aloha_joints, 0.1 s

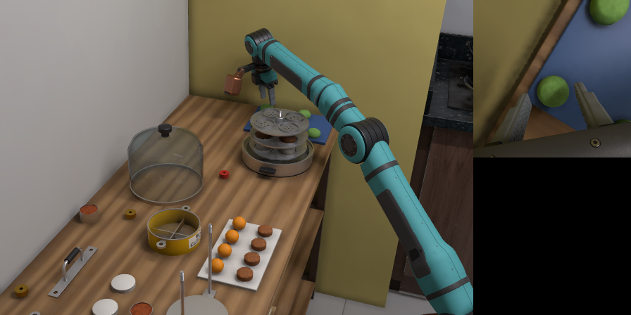R joints 53 47 34 -12 100 -85, 621 -826 61, -18 -10 -98, -50 87 0, 57. Camera 660 1252 1019, 3 -86 -50, -100 -5 3
[0.929, 0.818, 0.589, -0.211, 1.753, -1.485, 0.52]

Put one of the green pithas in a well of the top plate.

[0.929, 0.815, 0.597, -0.210, 1.746, -1.484, 0.52]
